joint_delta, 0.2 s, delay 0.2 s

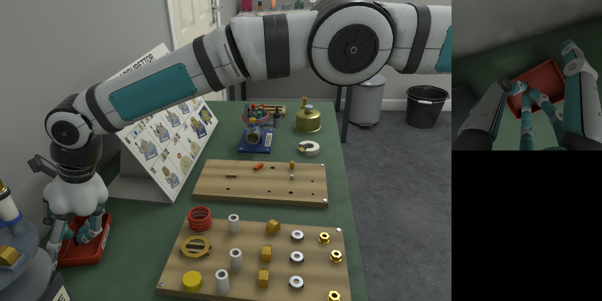R joints -24 76 34 -1 53 166, 810 338 35, 27 11 -96, -75 -60 -29, 7, tips 0 -13 146, 89 -29 146, 7 8 145, -7 8 145, -89 -29 145. Torso joints 704. Base. Camera 298 615 492, 44 -74 -51, -88 -47 -7

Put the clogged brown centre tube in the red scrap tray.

R500500500500500500501t500499500i500500500m500501500r500501500l500500500 B500500500
